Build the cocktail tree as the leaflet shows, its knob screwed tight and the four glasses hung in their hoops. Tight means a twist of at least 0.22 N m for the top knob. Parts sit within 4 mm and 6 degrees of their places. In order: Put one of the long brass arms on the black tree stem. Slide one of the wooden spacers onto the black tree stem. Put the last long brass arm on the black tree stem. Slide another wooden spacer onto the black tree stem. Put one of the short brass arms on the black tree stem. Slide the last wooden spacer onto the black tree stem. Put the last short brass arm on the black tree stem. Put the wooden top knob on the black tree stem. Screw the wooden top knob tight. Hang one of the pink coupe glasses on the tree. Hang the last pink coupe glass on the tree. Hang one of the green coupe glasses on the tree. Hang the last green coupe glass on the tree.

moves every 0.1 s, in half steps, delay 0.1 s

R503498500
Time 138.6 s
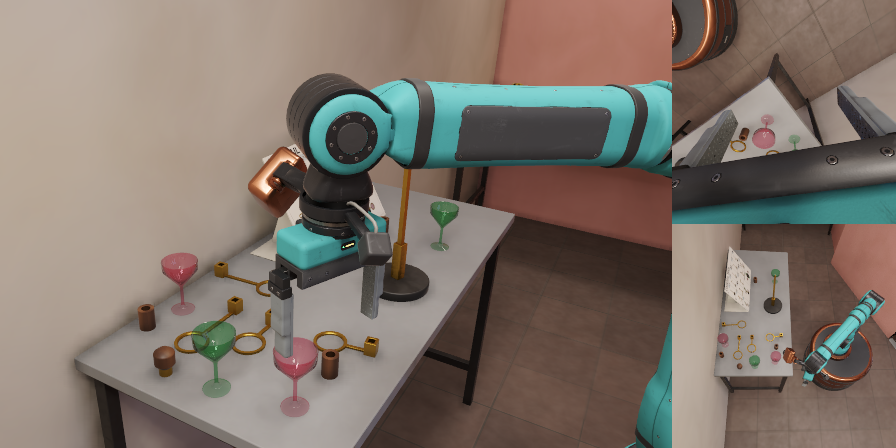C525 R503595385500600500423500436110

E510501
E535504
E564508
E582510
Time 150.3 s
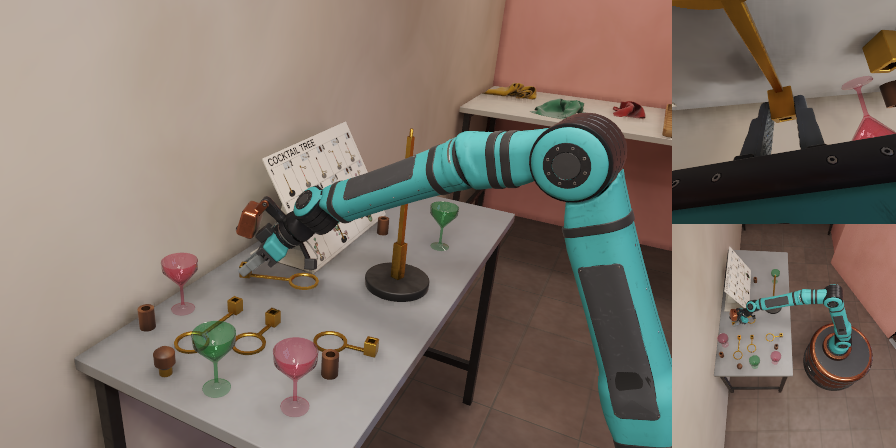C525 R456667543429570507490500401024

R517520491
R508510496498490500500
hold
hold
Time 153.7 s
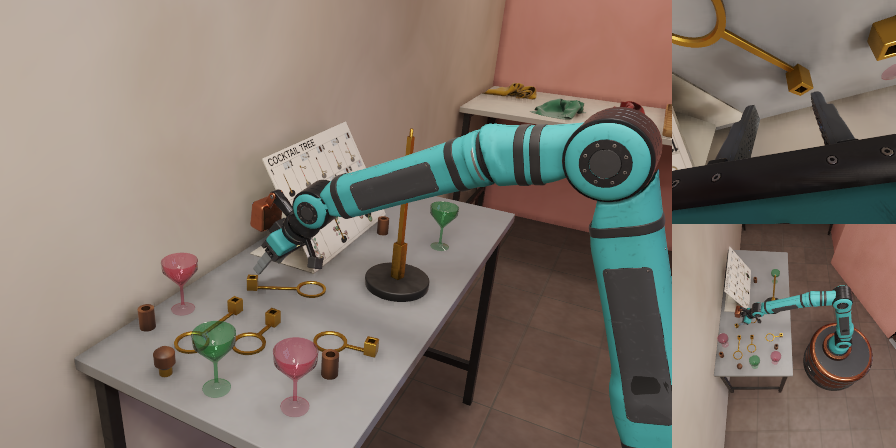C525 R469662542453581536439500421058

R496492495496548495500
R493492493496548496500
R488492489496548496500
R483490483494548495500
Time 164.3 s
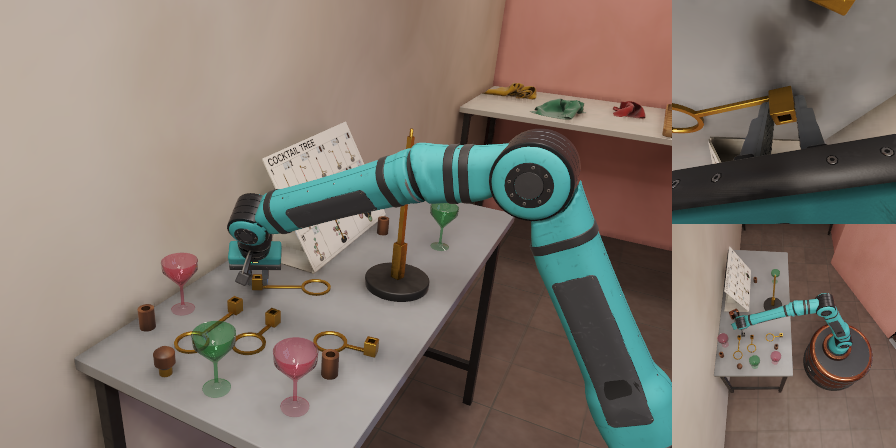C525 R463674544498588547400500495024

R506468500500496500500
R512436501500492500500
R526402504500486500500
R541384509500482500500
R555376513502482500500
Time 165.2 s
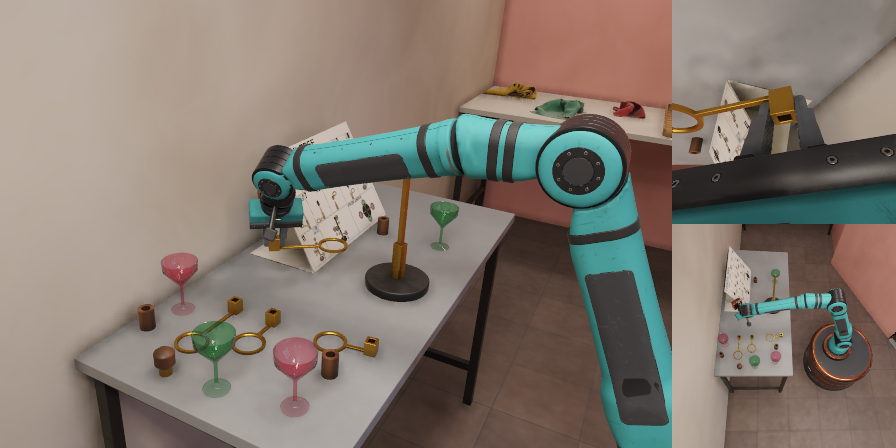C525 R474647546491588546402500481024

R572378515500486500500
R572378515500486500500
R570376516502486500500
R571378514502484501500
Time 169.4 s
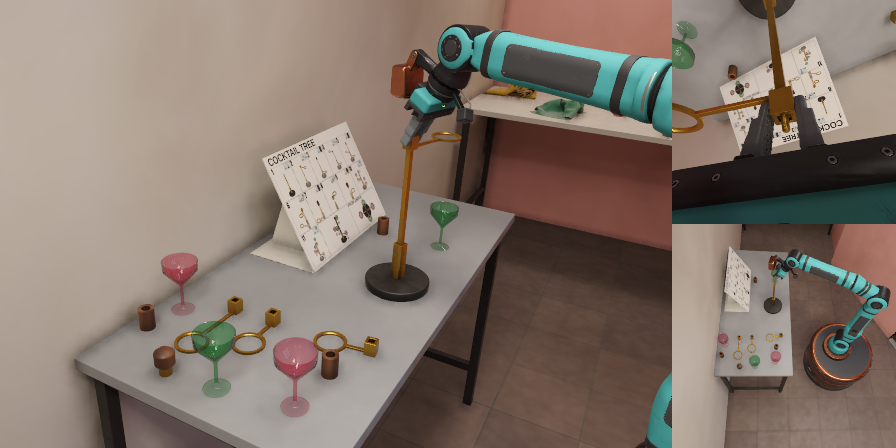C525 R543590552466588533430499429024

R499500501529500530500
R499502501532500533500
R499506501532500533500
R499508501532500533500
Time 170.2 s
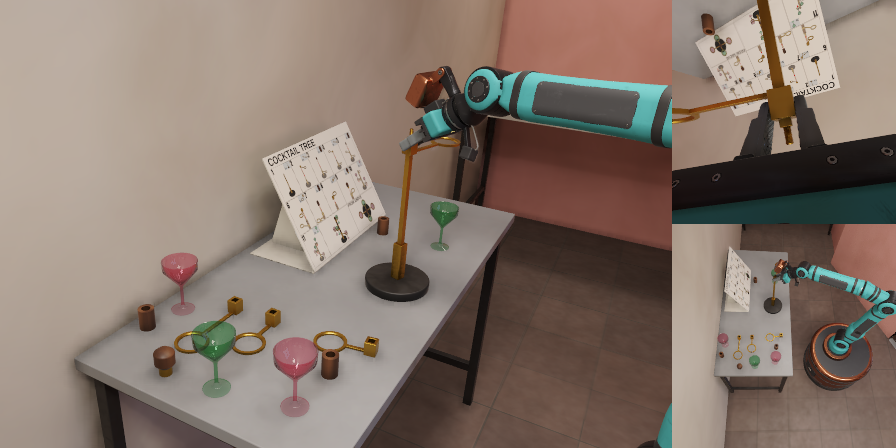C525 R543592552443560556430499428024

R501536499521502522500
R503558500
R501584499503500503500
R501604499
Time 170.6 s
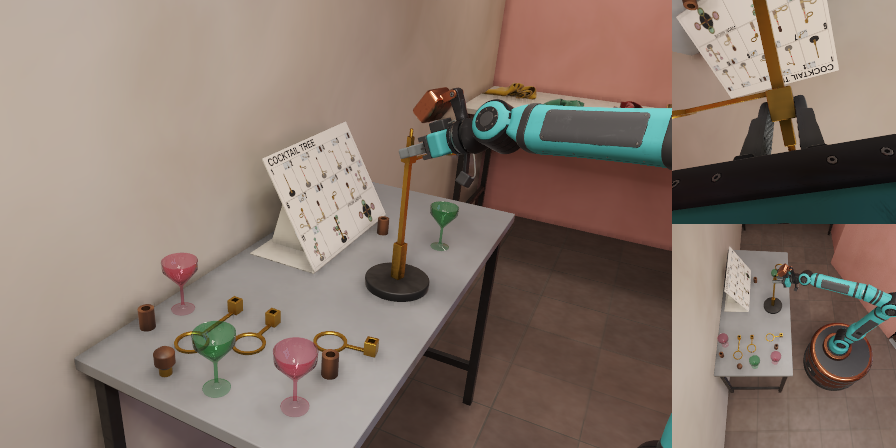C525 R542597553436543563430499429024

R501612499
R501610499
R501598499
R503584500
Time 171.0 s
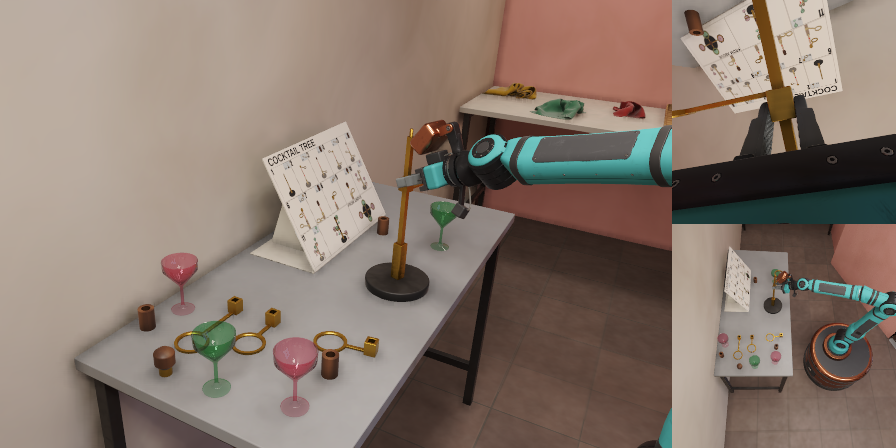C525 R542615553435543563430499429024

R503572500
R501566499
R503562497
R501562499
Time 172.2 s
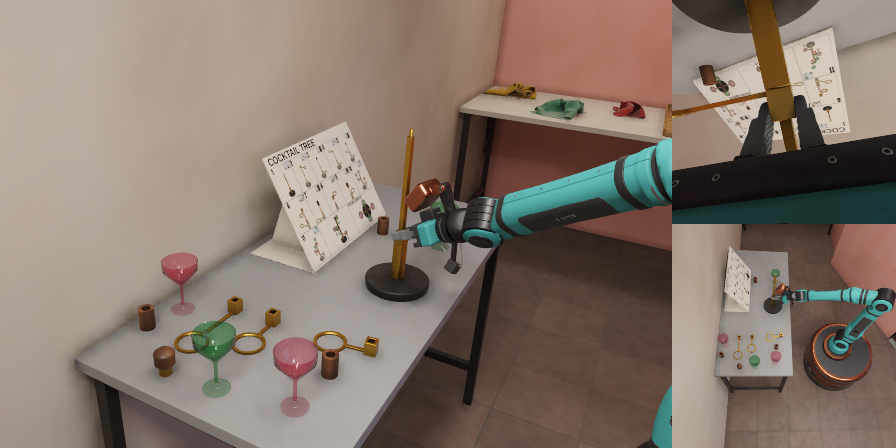C525 R542644553435543563430499429024

hold
hold
R501502499500500500538
hold
hold
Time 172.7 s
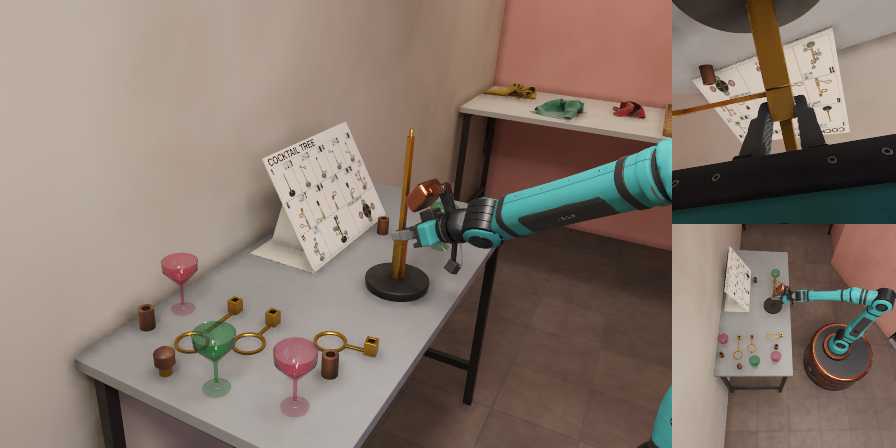C525 R542645553435543563430499429036

hold
R501496499
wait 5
R500498497
hold
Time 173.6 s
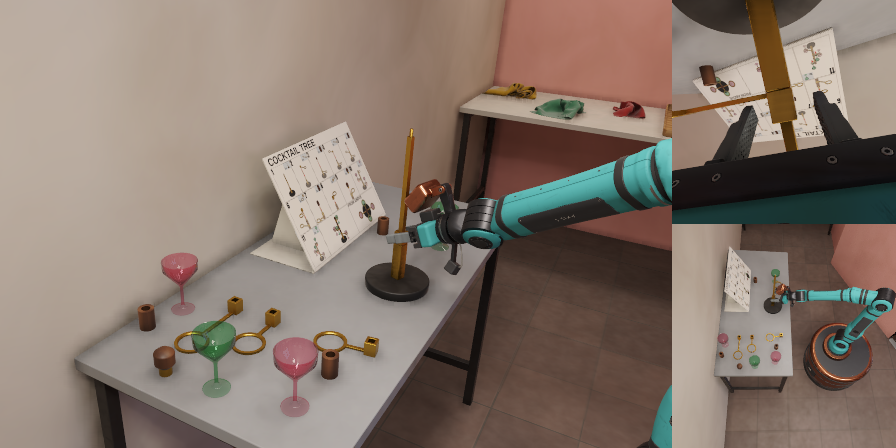C525 R542645553435543563430499429062

hold
hold
R520486480
R537474464499500499500
R550466457
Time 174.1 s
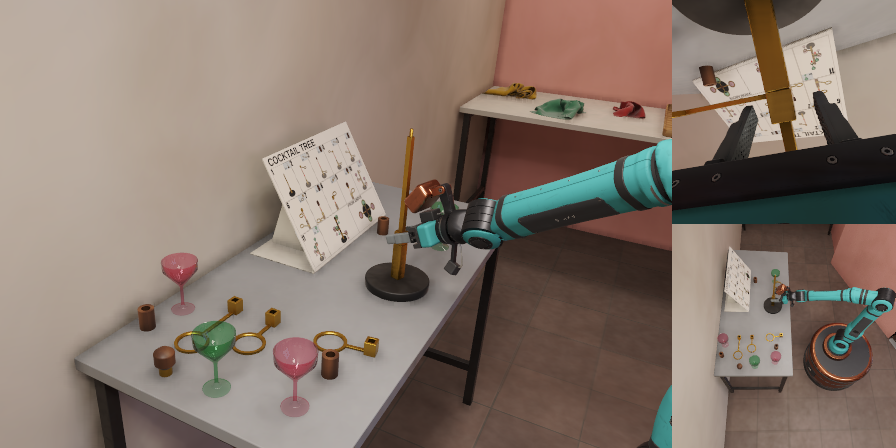C525 R543645552435543563430499429062

R550466462497502497500
R543474475496500496500
R537478486494500494500
R534482497493500493500
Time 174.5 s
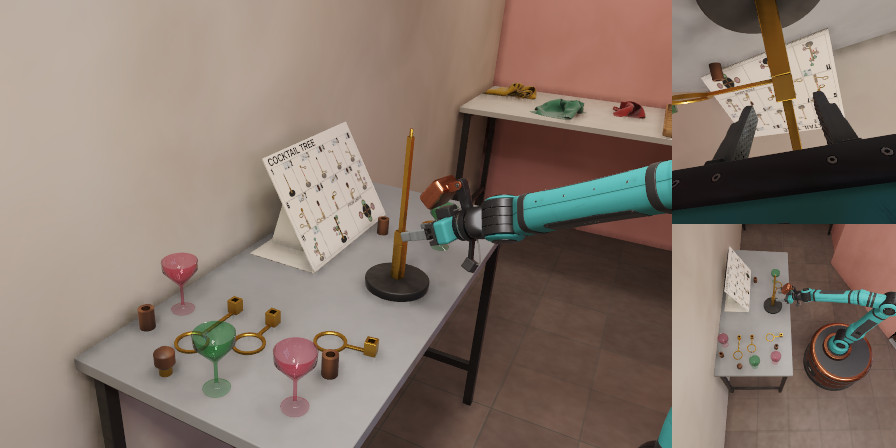C525 R550640546436545562430499429062

R534482509492500491500
R538482524489500489500
R542482540486502486500
R544486568480504480500
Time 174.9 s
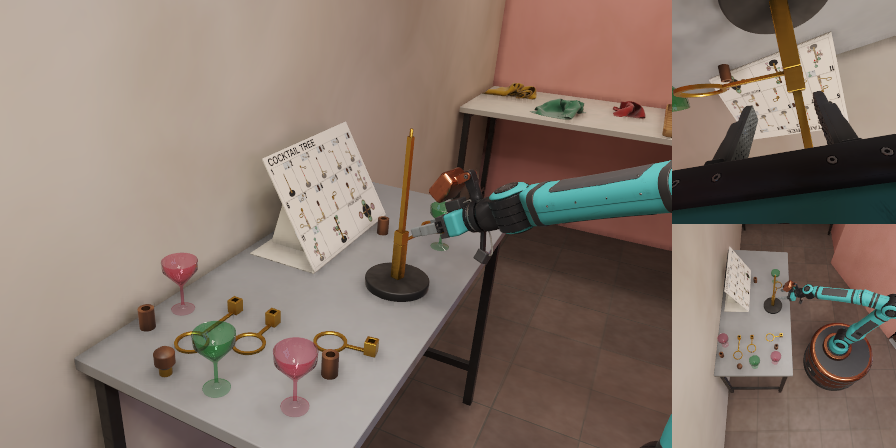C525 R556637547438550560430499428062

R543490595476508476500
R528502616475514474500
R507512626476520476500
R483522628478524479500
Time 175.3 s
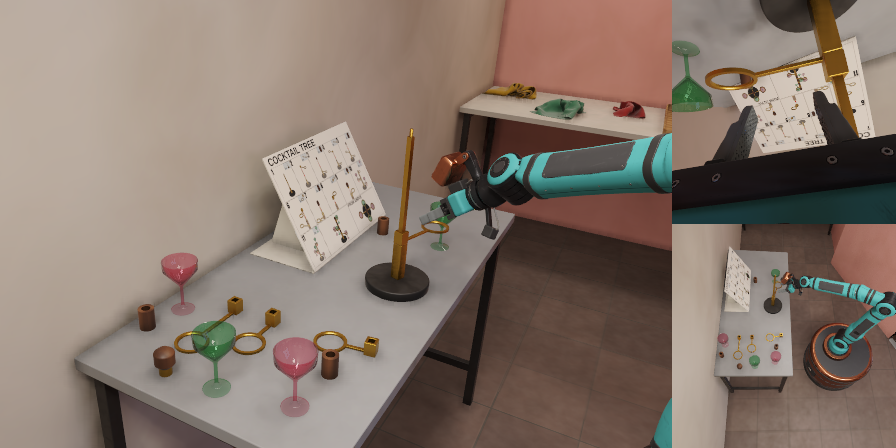C525 R562635560446564555428499431062

R465528625479524481500
R453534620482524485500
R450538618484522485500
R448540618487518488500
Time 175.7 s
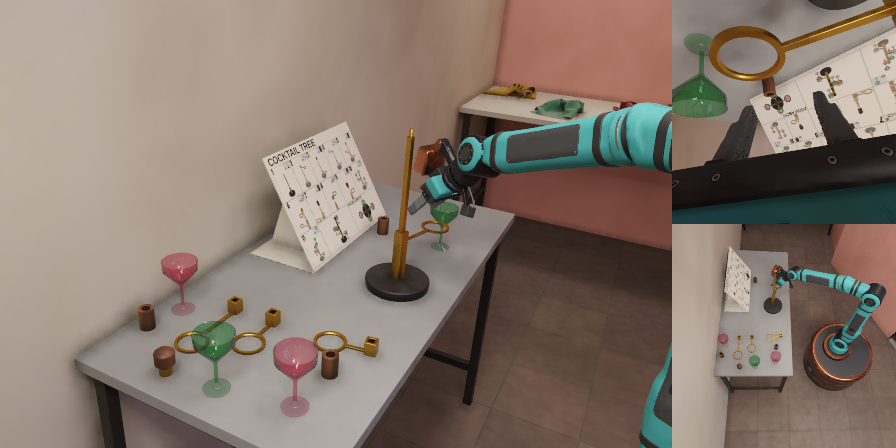C525 R558640581461576552419499441062

R451542617485516490500
R455544616485514490500
R462546611485512491500
R469548596486514492500
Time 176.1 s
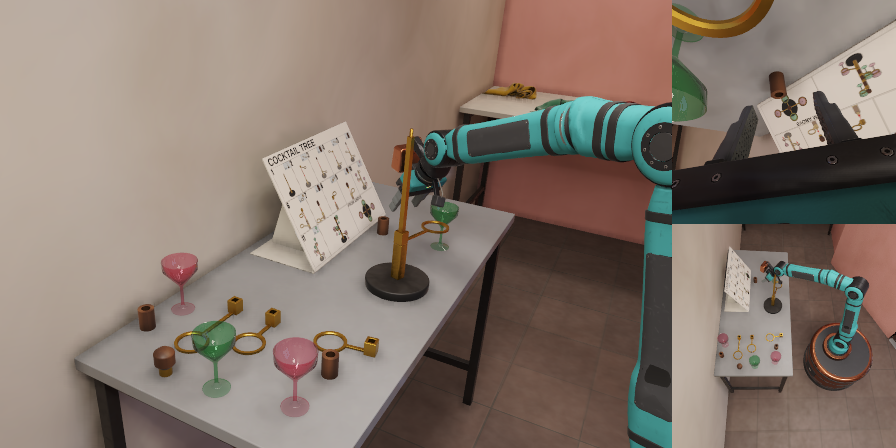C525 R549647601471583548414500449062

R474548577488516493500
R482544554491514495500
R488540537495510497500
R493526519
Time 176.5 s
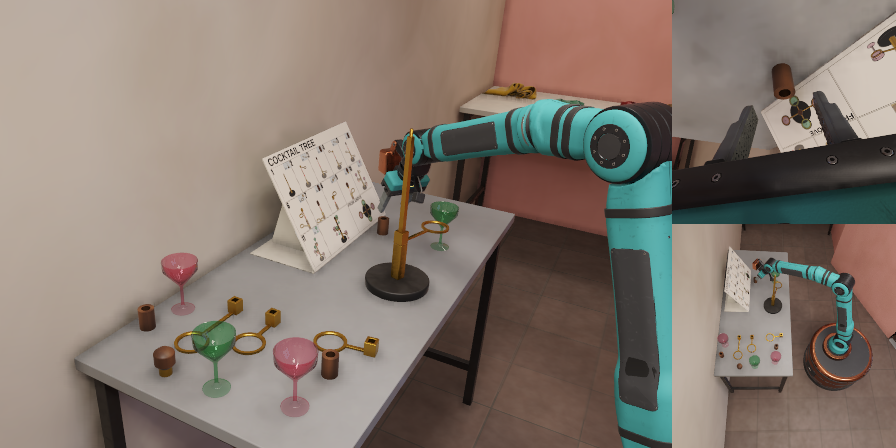C525 R545655615479588543410500456062

R497512507500504500500
hold
hold
hold
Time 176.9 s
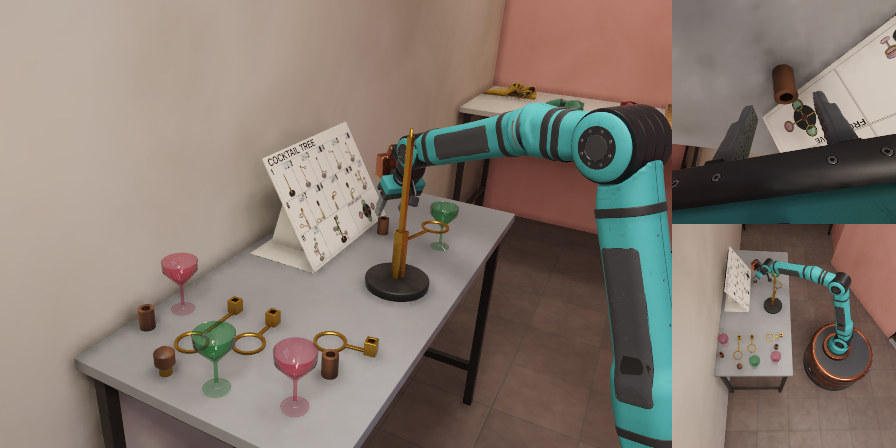C525 R544659617480588542409500459062

hold
R495516506
R488534517501498498500
R485552524
R486554526
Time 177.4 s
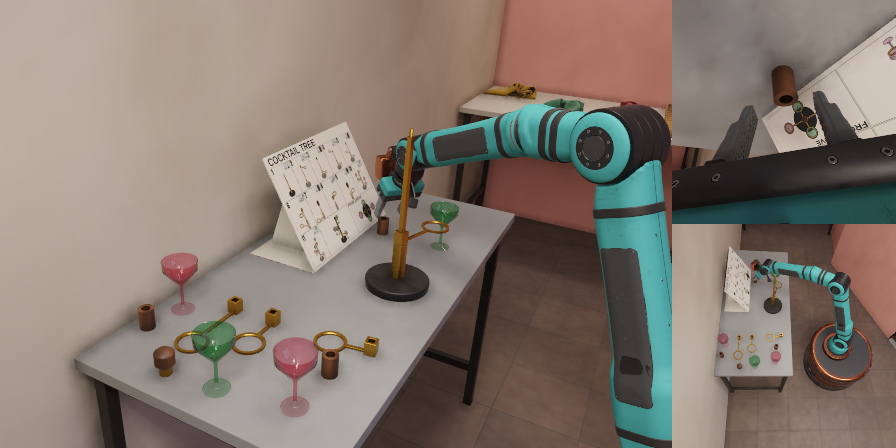C525 R543661618481588543409500459062

R490548522
R492534516
R496520509
hold
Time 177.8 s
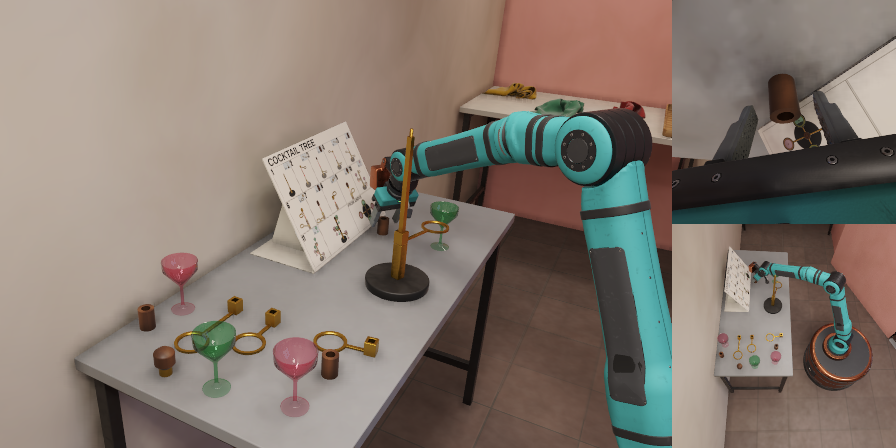C525 R541670623481588543409501458062

hold
hold
R501498498500500500497
hold
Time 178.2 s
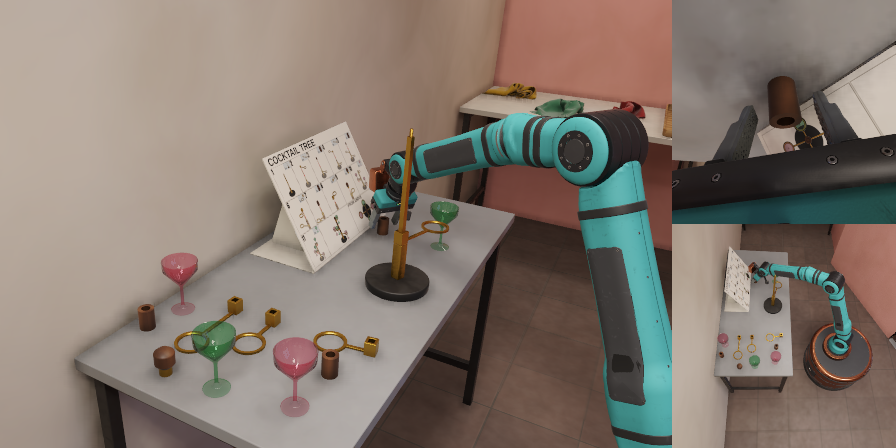C525 R541671623481588543409501458061

R501498498500500500497
hold
R499496497500500500497
hold
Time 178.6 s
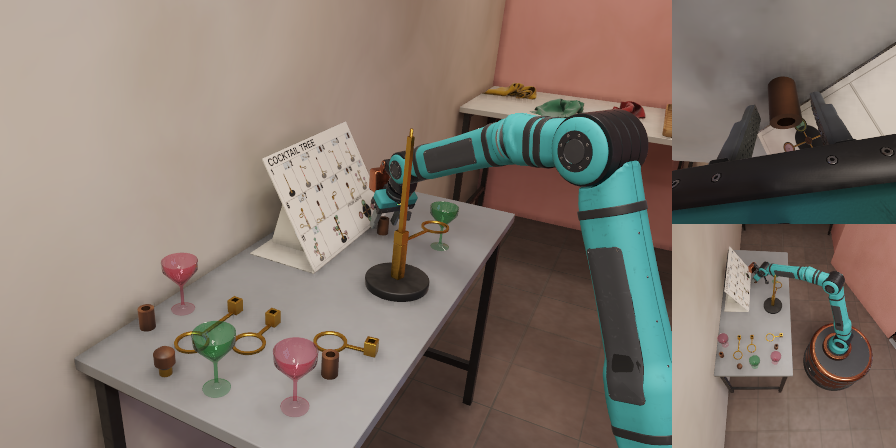C525 R541671623481588543409500458053

R499496497500500500497
hold
R501498498500500500497
hold
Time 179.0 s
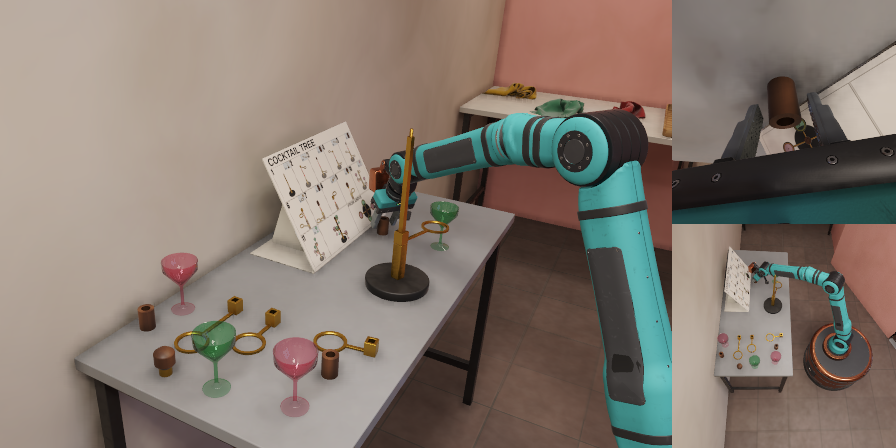C525 R541671623481589542409500458047

R501498498502500501497
hold
R501496498500500500497
hold
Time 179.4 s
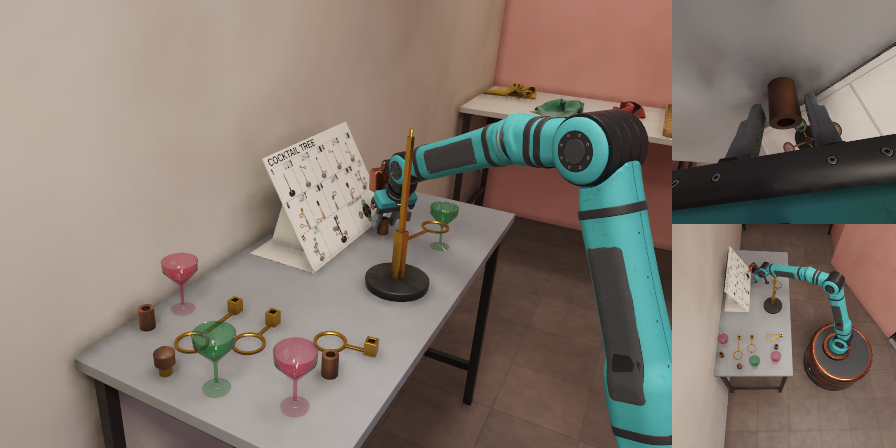C525 R541671623481588543409500458041

R501496498500500500497
hold
R499496497500500500497
hold
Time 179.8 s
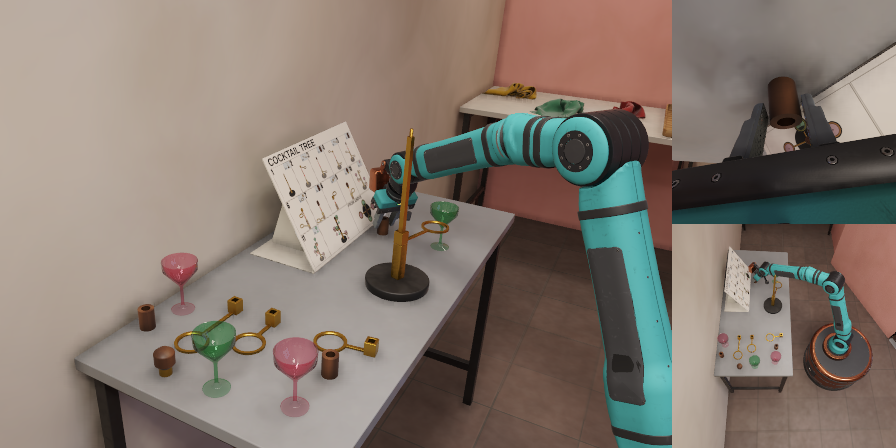C525 R541671623481588543409500458035

R499496497500500500497
hold
R501498498500500500497
hold
R500498500500500500497
hold
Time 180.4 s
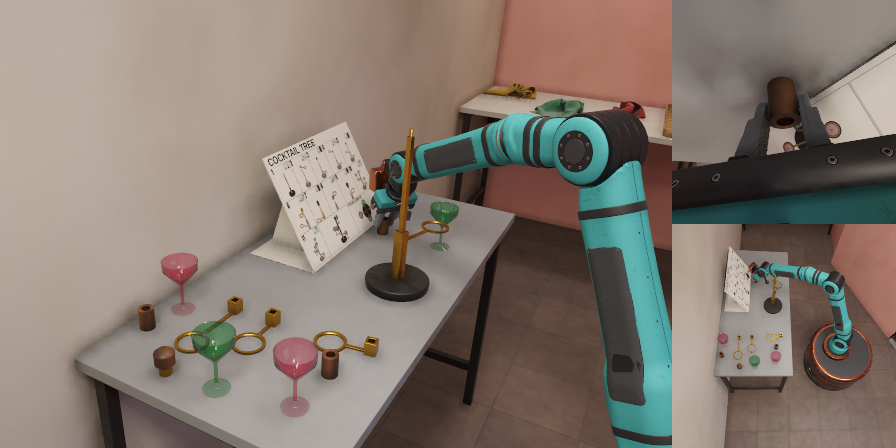C525 R541671623481588542409500458031

hold
R501468494
R502436486
R506400472
R509380456
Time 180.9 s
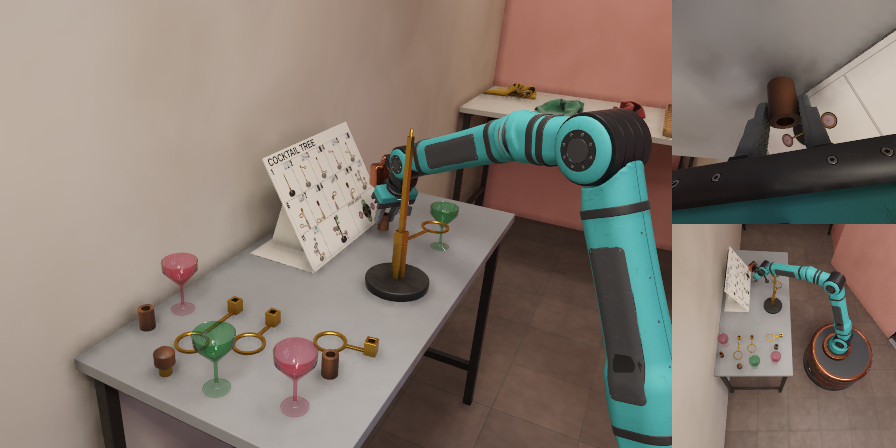C525 R541665622481588542409500458031

R512372446
R513370438
R515372434
R514372432
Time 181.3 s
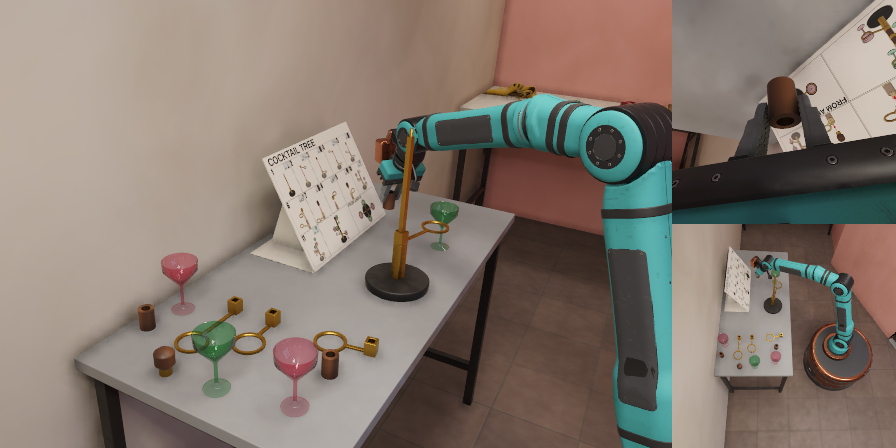C525 R543645614481588543409500458031

R514372432
R515372430
R515372430
R517372431
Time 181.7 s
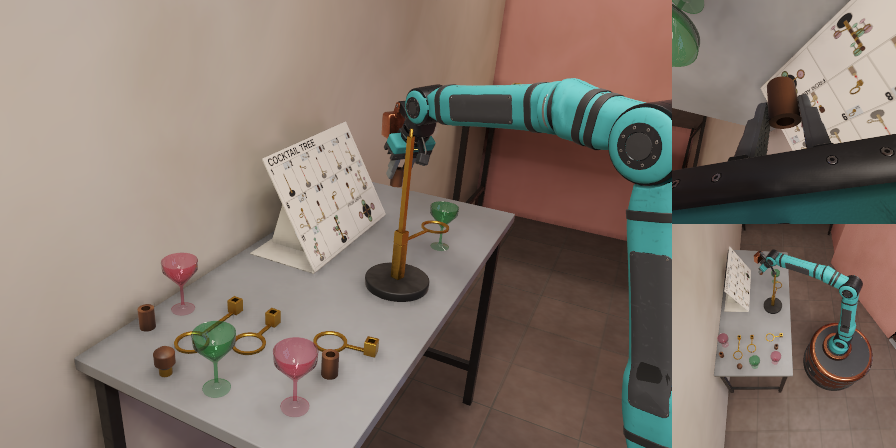C525 R545625603481588543409500458031

R517372431500502500500
R517372431
R514374427
R511378424
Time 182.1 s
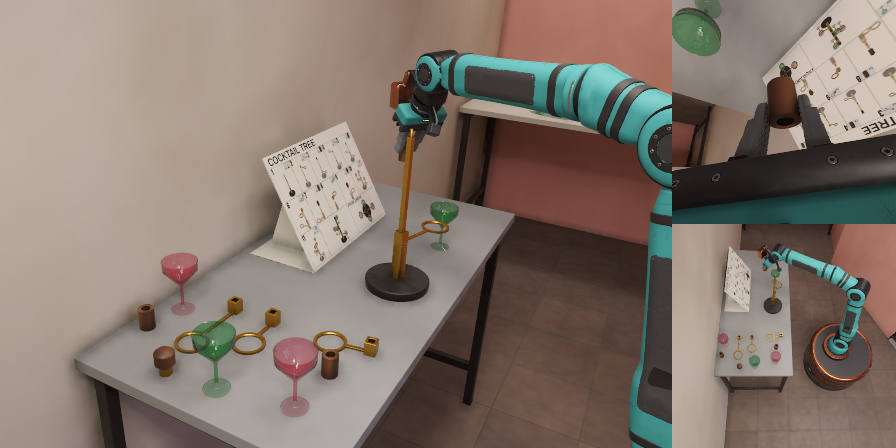C525 R548604592481588543409500459031

R507382417
R503388411
R496394402
R491404393
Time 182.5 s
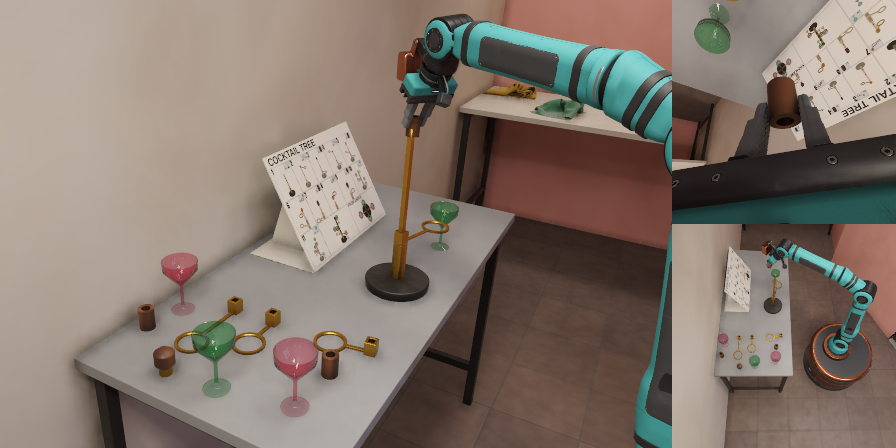C525 R549585578481588543409500459031

R485414388
R482426389
R482446400
R484466414
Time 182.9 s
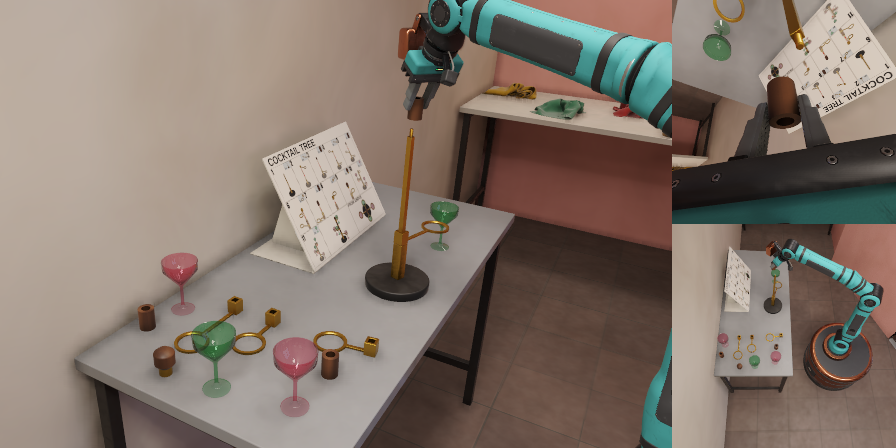C525 R546572561481588543409501459031

R489496440
R494518464
R498522484
hold
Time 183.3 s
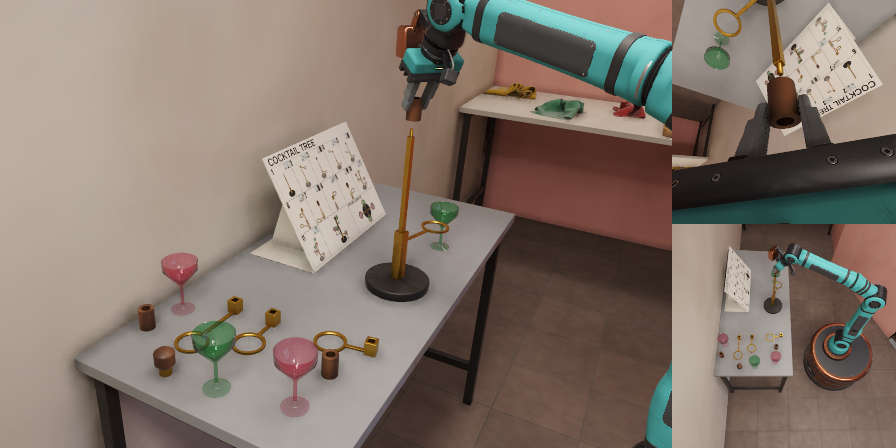C525 R544571551481588543409501459031

hold
hold
hold
R502506501
R502514501
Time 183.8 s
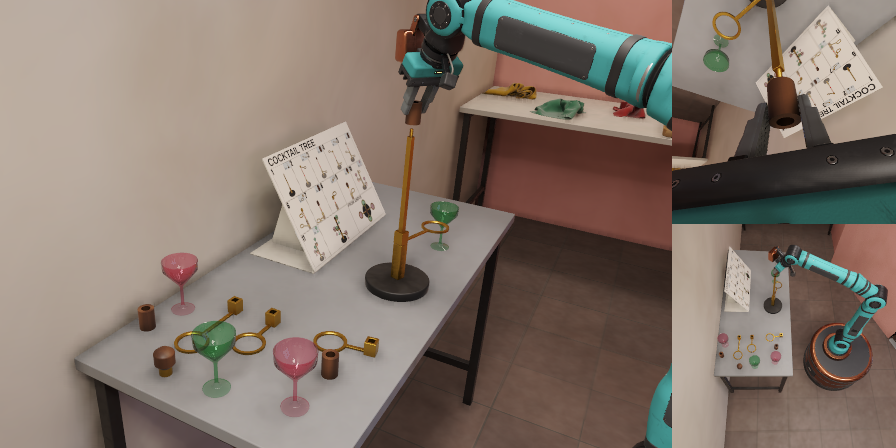C525 R544573551481588543409500459031

R502524501
R500530500
R501534498
R501534498
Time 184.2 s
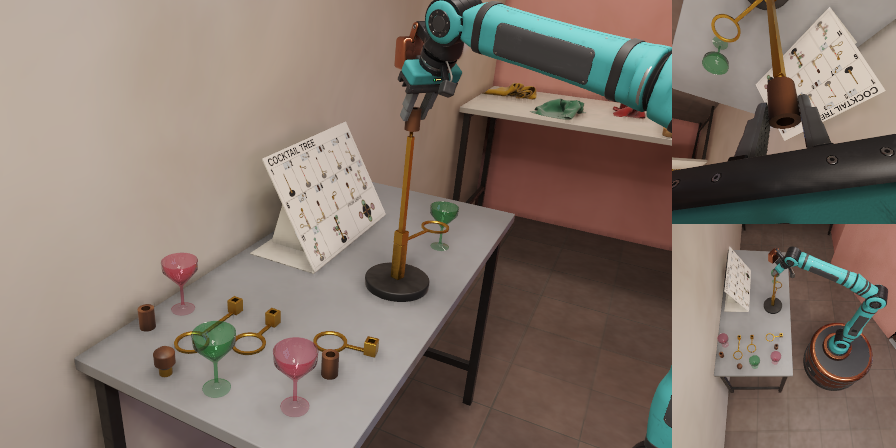C525 R544577551481588543409500459031

R503532499
R503532497
R503540499
R501546498
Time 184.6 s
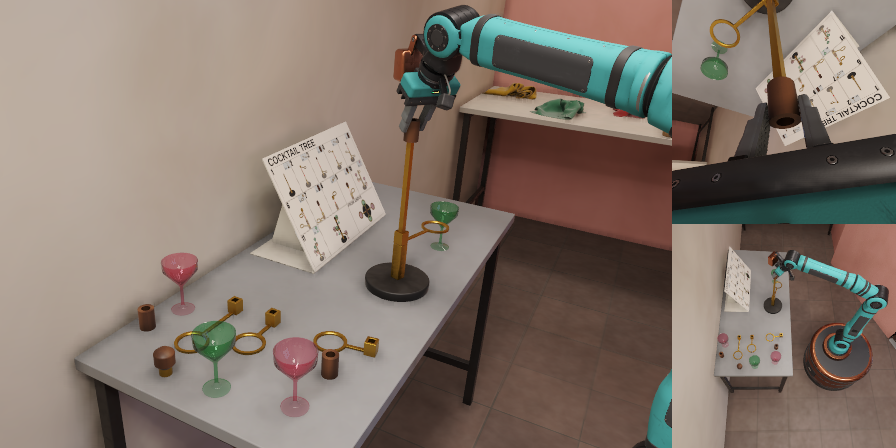C525 R544583552481588543409500459031

R501540498
R501526498
R503512497502500501497
hold
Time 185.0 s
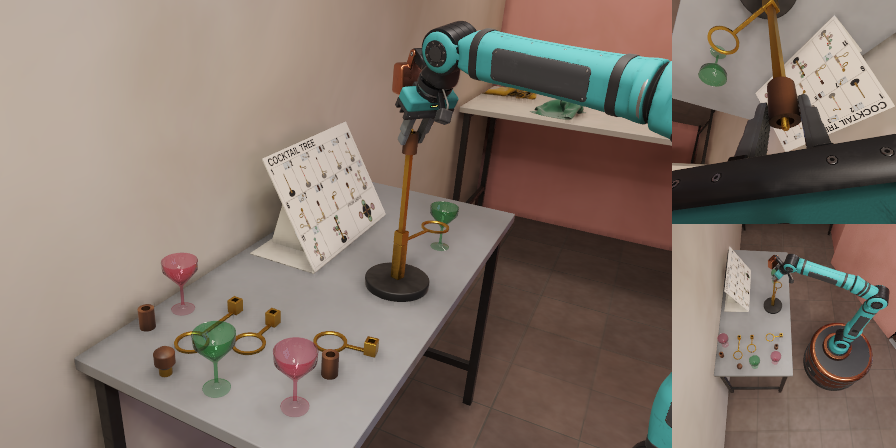C525 R544589552481588543409500459031

R501500498
hold
hold
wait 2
R502500501513500506500
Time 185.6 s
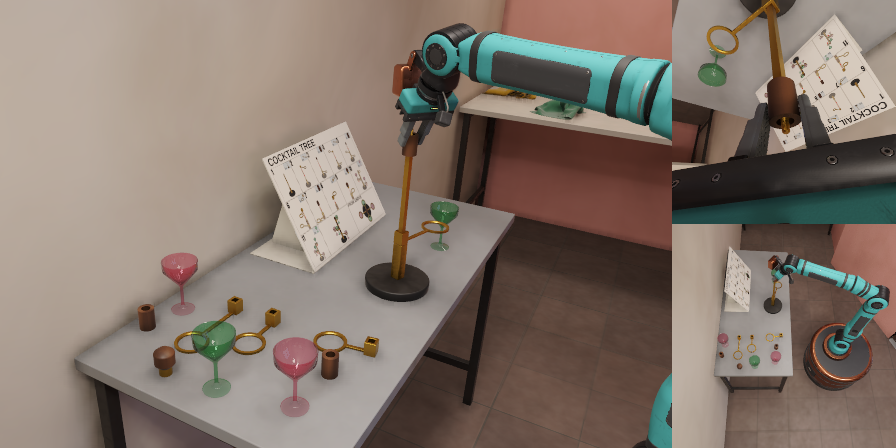C525 R544590552481588544409500459031

R502502501527500512500
R502504501538500517500
R499504502542500519508
R499508502542500519500
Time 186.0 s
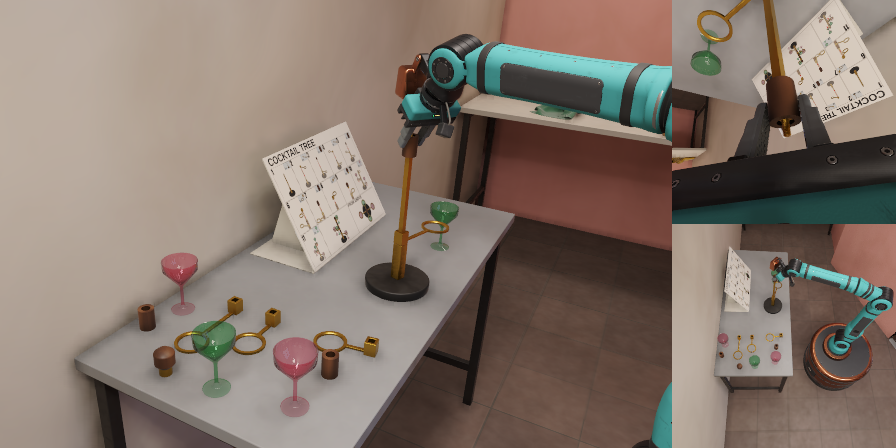C525 R544590552476579556409500459031

R501510503542500519500
R502512501542498519500
R500512500542498519500
R500514500542498519500
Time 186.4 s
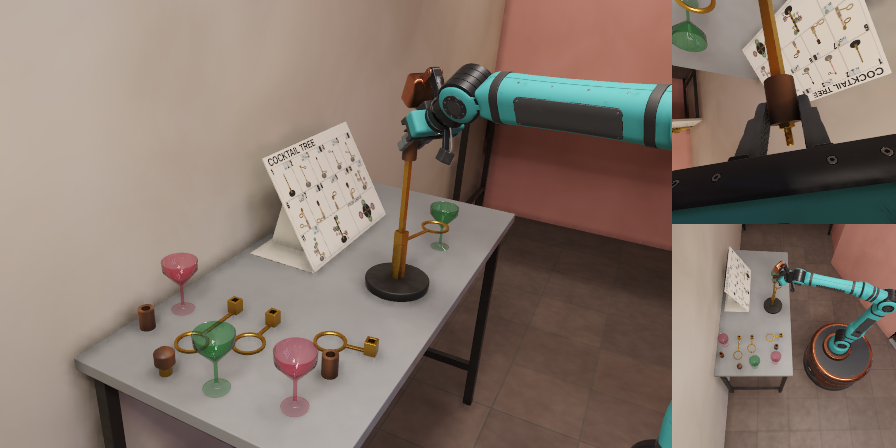C525 R544592553468561572409501459031

R500518500538500517500
R501536498525498513500
R499558497
R501586498
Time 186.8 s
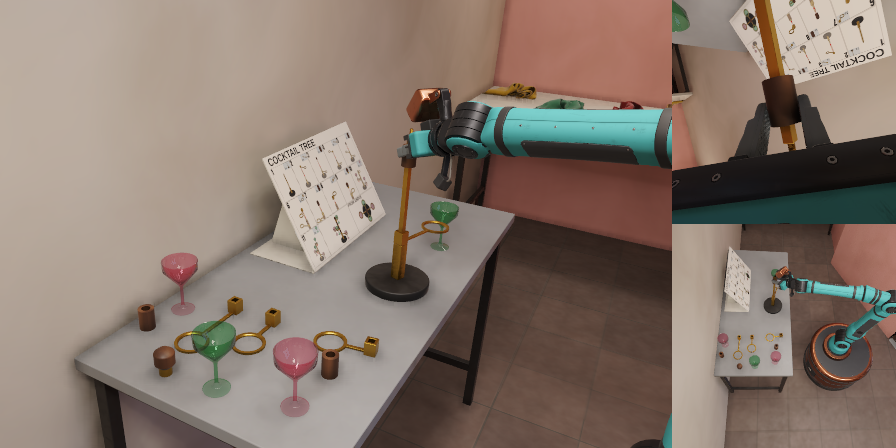C525 R543597553463544582409500459031

R502606496500500500500
R502620496
R501626498
R501628498
